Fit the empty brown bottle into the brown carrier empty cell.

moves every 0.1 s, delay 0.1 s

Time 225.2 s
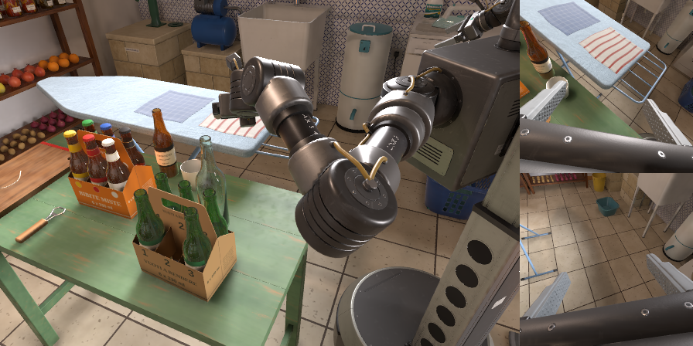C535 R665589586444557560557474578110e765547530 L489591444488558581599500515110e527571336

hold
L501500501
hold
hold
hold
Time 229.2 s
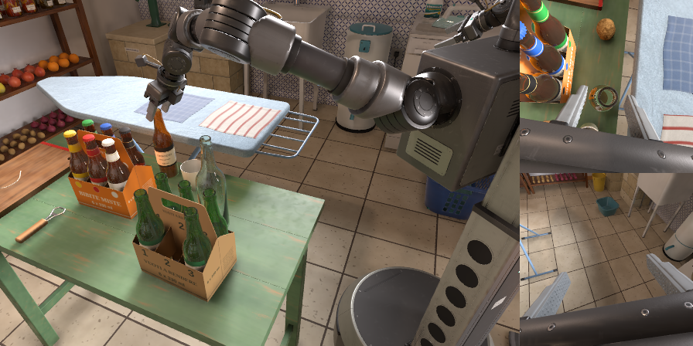C535 R665590586444557560557475578110e765547530 L423613483454586524547500588054e488536417

hold
L501499500
hold
hold
hold
L500500500500500500460
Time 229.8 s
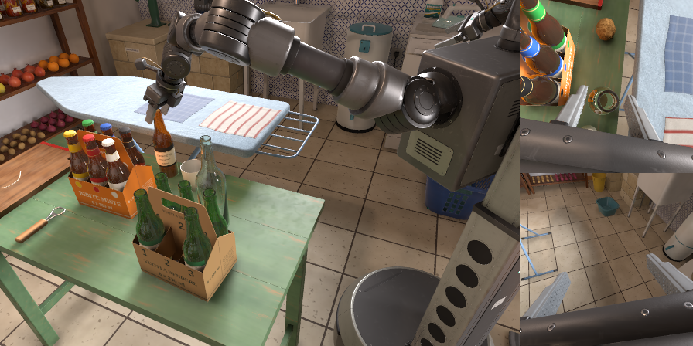C535 R665590586444557560557475578110e765547530 L423613483454585524547500588054e488537417

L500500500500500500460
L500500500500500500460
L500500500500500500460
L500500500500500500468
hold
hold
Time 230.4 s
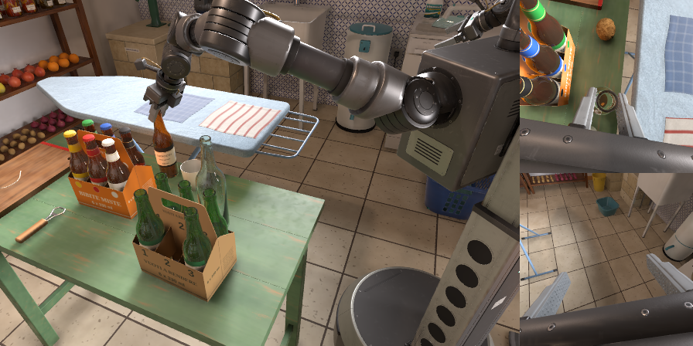C535 R665590586444557560557475578110e765547530 L423613483454585524547500588029e488537417

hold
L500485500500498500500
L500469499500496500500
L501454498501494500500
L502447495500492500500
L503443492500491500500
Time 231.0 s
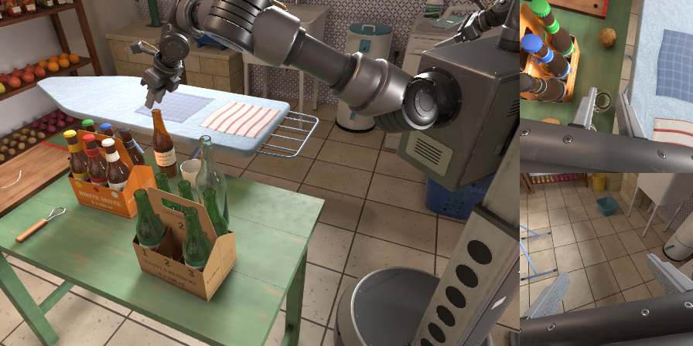C535 R665590586444557560557475578110e765547530 L423596482452585521540500592025e493528418

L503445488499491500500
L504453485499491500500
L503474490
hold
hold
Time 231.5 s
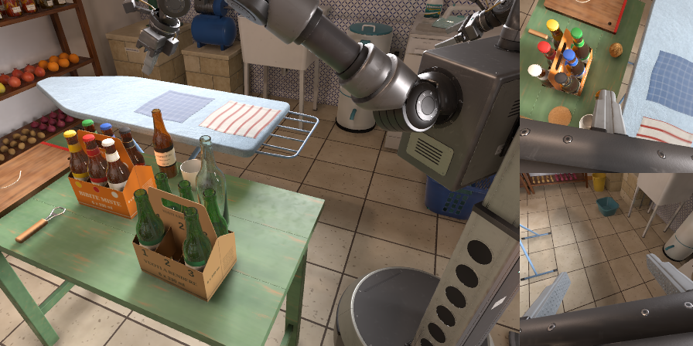C535 R665590586444557560557475578110e765547530 L425577477450585515529500596000e499519419

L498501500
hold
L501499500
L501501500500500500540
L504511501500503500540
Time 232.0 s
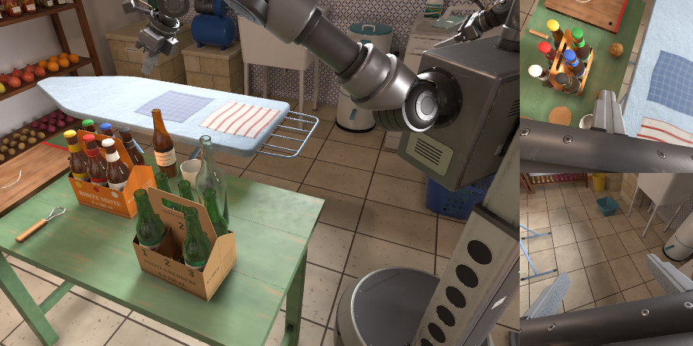C535 R665590586444557560557475578110e765547530 L425577477450585515529500596002e499519420

L508523502500507500540
L512534502500510500538
L514539502500511499500
L512533502501509499500
L509524502501507500500
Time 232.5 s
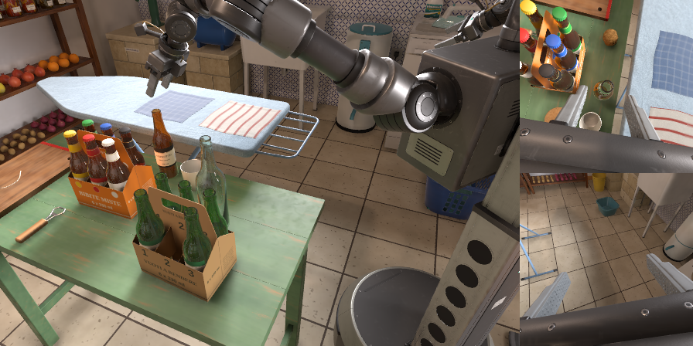C535 R665590586444557560557475578110e765547530 L430594478454586522544500590054e494526411

L505512502500504500500
hold
L501500500
hold
L499502500
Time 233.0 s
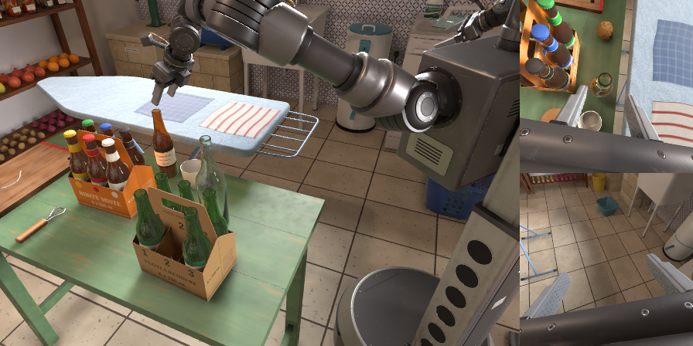C535 R665590586444557560557475578110e765547530 L432597479454586524547500588054e493528409

L494510502
L489520505
L485527506
L484529507
L486526506
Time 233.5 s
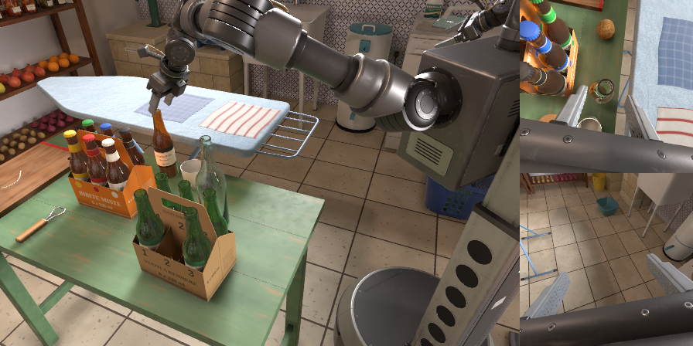C535 R665590586444557560557475578110e765547530 L426608481455586524547500588054e490533414

L489520505
L494511503
hold
hold
hold
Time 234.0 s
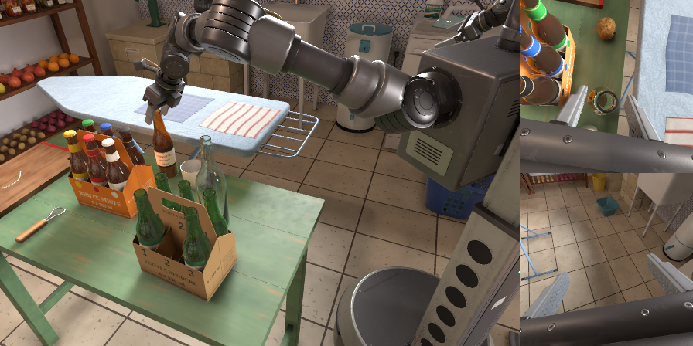C535 R665590586444557560557475578110e765547530 L423613482455586524547500588054e489536417

L500500500500500500460
L500500500500500500460
L500500500500500500460
L500500500500500500460
L500500500500500500471
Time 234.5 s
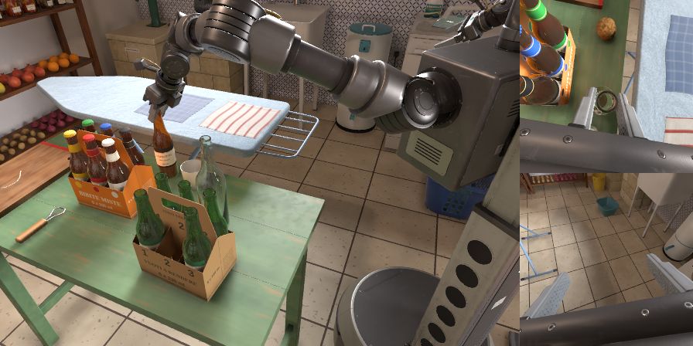C535 R665590586444557560557475578110e765547530 L423613482454586524547500588029e489536417

hold
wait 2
L500486499500498500500
L500470499500496500500
L501453498501494500500
L502445496500493500500
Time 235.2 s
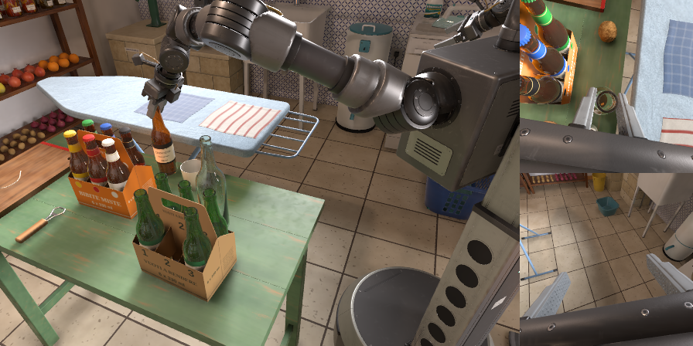C535 R665590586444557560557475578110e765547530 L422605482454586522544500590029e491530418

L503442492500492500500
L504443488500491501500e515476502
L505446482500490501500
L506447478500490500500
L508449473500489500500
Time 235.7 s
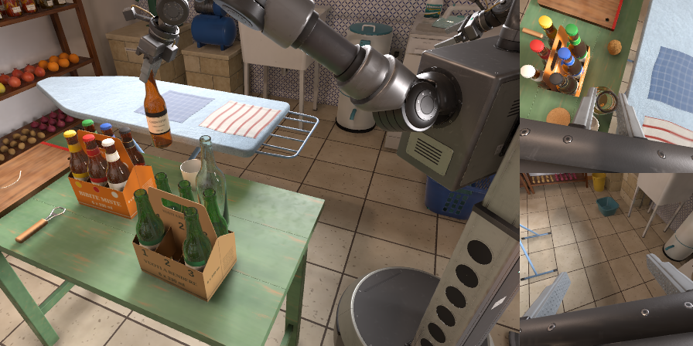C535 R665590586444557560557475578110e765547530 L425576476451586515529500596029e500517419

L511453468500488500500
L513458462500487500500
L514464457500485500500e522478485
L515470452500484500500e525477482
L517475449500484500500e527479479
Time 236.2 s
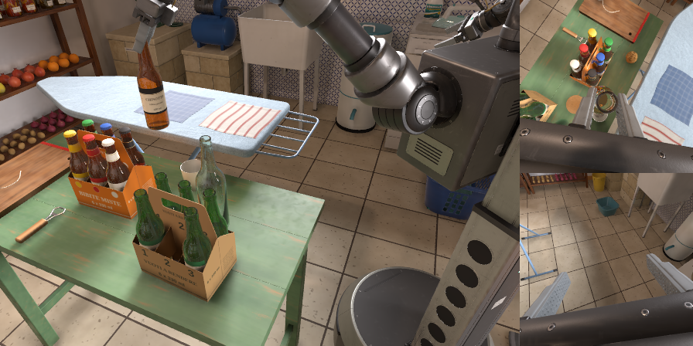C535 R665590586444557560557475578110e765547530 L431554457449586503505499600029e511505412

L518480446499485501500e527481476
L518485446499486501500e525485474
L518490446500486500500e525487473
L518494448500487499500e522492473
L514497459500491500500e515496478
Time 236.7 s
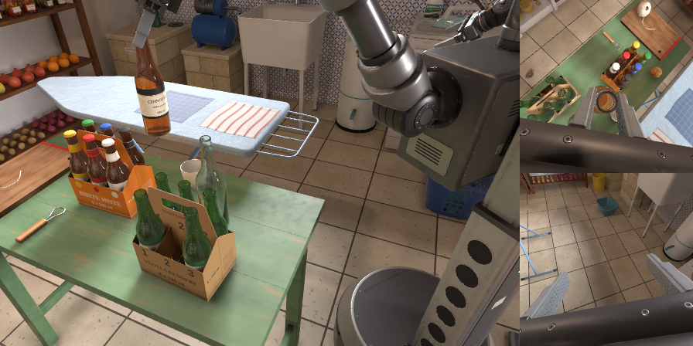C535 R665590586444557560557475578110e765547530 L441546428450586490479499598028e525498398

L510499472499494500500e509499483
L505499486e504500492
hold
L500500500500499500500
hold
